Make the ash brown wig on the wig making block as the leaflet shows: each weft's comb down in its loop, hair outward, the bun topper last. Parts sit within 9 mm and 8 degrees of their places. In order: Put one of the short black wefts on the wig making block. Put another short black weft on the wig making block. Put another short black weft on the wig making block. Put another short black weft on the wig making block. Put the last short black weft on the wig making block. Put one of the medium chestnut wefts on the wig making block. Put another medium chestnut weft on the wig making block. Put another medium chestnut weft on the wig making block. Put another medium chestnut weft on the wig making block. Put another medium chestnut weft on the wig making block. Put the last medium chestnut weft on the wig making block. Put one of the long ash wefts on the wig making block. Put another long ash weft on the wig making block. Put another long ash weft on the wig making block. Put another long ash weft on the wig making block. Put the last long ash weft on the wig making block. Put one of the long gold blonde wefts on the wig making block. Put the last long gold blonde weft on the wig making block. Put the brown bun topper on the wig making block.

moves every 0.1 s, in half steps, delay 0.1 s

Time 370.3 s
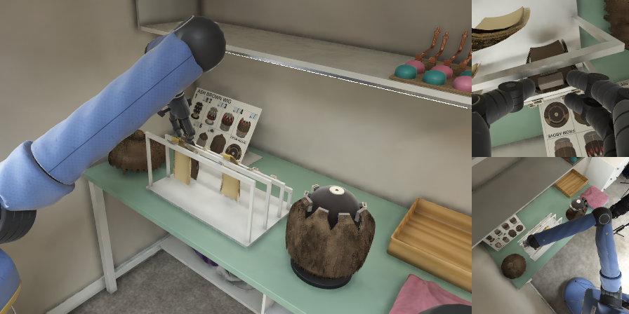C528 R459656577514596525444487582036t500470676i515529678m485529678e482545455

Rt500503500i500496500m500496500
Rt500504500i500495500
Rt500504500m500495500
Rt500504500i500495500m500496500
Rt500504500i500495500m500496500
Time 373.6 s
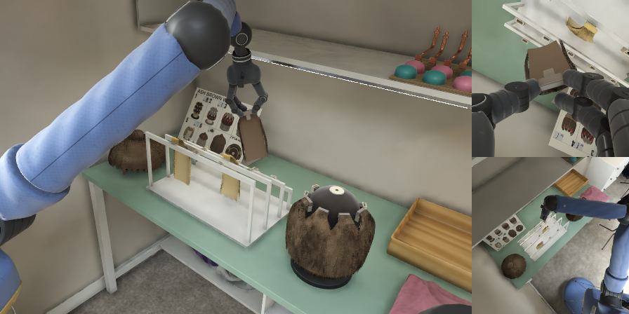C528 R521616545516597520402514513020t500477676i515523678m485516676e485534419

R575500419485460492500e483476472
R571500414485460494500e479472477
R569502412482460496500
R559510411484458498500
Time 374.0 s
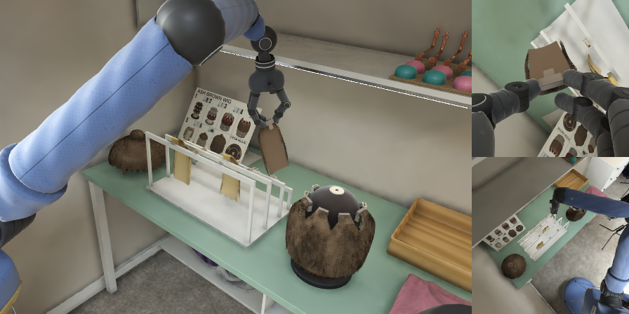C528 R537617526515598513404517480020t500477676i515523678m485516676e482529411

R543518413486458502500
R522528406485456508500
R504536402486454514500
R492542402486454516500
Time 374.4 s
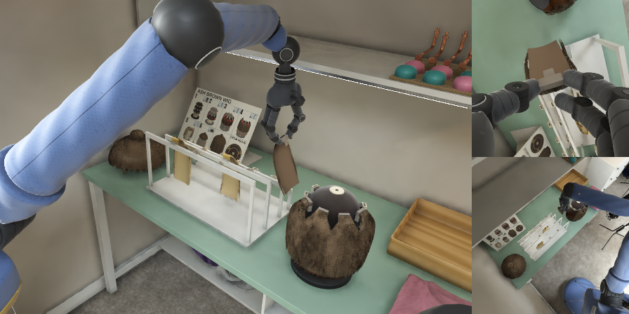C528 R544624506505600507415508447020t500477676i515523678m485516676e482529402

R489546408488458517500
R494544421490464515500
R502538432491470511500
R520526448493480507500
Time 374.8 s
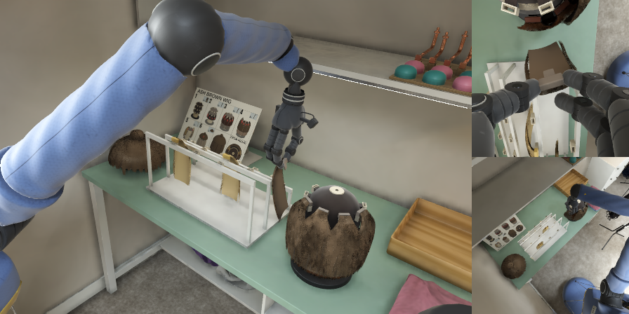C528 R543634488493600500433495425020t500477676i515523678m485516676e482529397

R537514464496490503500
R546510471
R547508476
R539504481
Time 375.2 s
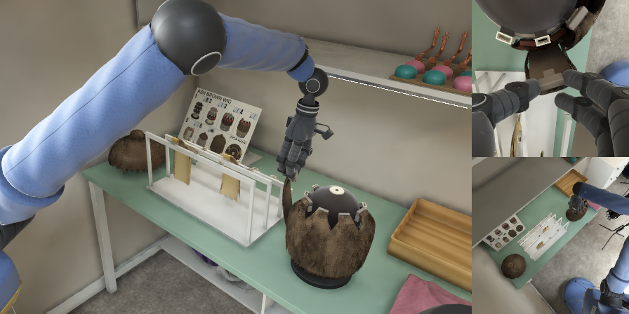C528 R552637482491600498437493423020t500477676i515523678m485516676e483531400

R528500487
R513498494t500505499i500491497
hold
hold
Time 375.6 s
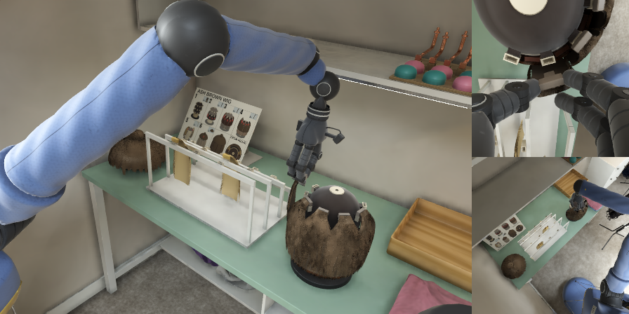C528 R557638480491600498437493423020t500477676i515523678m485516676e484531402

hold
R503506494
R507516493
R507518493
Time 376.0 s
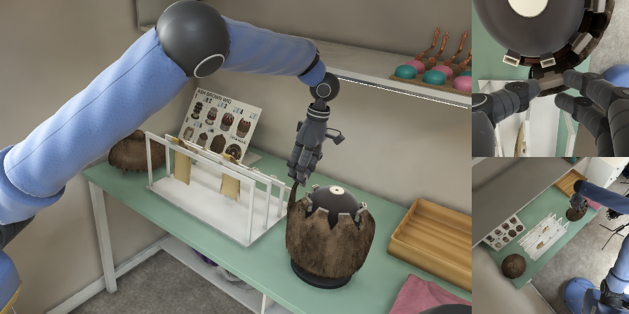C528 R558640479492600498437493423020t500477676i515523678m485516676e485532401

R505514495
R500512496
R499512496
R498510498
